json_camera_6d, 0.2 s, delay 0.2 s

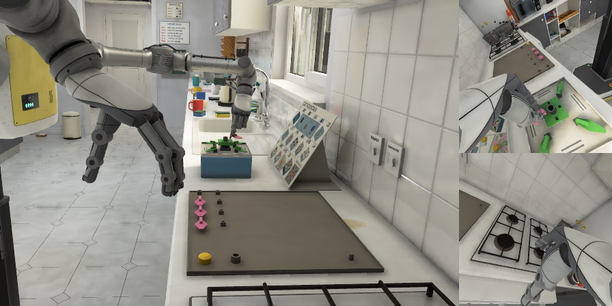R -132 33 555, -3 97 25, 97 9 -23, 104, tips 9 -10 133, 25 112 135, 6 113 135, -11 113 131. L 16 -82 1571, -21 91 35, -6 -37 93, 0, tips 17 -41 135, 17 -59 136, 7 -49 68, -11 -47 60. Base. Camera 479, 3 -97 -25
{"right": {"position": [-0.132, 0.033, 0.555], "rotation": [0.249, -0.238, 0.939, 0.968, 0.092, -0.234], "gripper": 0.104, "thumb": [0.009, -0.010, 0.133], "index": [0.025, 0.112, 0.135], "middle": [0.006, 0.113, 0.135], "ring": [-0.011, 0.113, 0.131]}, "left": {"position": [0.016, -0.082, 1.571], "rotation": [-0.976, -0.173, -0.134, -0.063, -0.367, 0.928], "gripper": 0.000, "thumb": [0.017, -0.041, 0.135], "index": [0.017, -0.059, 0.136], "middle": [0.007, -0.049, 0.068], "ring": [-0.011, -0.047, 0.060]}, "base": [0.000, 0.000, 0.000]}

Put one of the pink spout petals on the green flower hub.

{"right": {"position": [-0.131, 0.033, 0.555], "rotation": [0.249, -0.238, 0.939, 0.968, 0.092, -0.234], "gripper": 0.104, "thumb": [0.009, -0.010, 0.133], "index": [0.025, 0.112, 0.135], "middle": [0.007, 0.113, 0.135], "ring": [-0.011, 0.113, 0.131]}, "left": {"position": [0.017, -0.076, 1.574], "rotation": [-0.975, -0.172, -0.143, -0.071, -0.368, 0.927], "gripper": 0.000, "thumb": [0.018, -0.057, 0.129], "index": [0.020, -0.042, 0.130], "middle": [0.007, -0.049, 0.067], "ring": [-0.011, -0.047, 0.060]}, "base": [0.000, 0.000, 0.000]}
